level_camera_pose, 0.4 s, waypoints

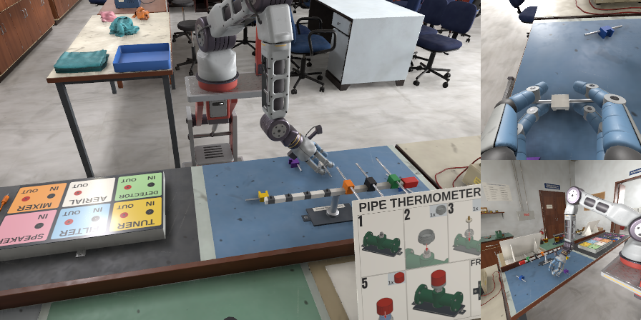R 288 694 945, 73 67 15, 18 1 -98, 38, tips 18 -27 147, 18 27 147, -18 27 147, -18 -28 146. Base. Camera 681, 0 59 81, 100 0 0
R572673486573567515518501402038t500500500i500500500m500500500r500500500 B500500500

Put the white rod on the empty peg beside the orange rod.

R573675486573567514518501402024t500509499i500491499m500490499r500509499
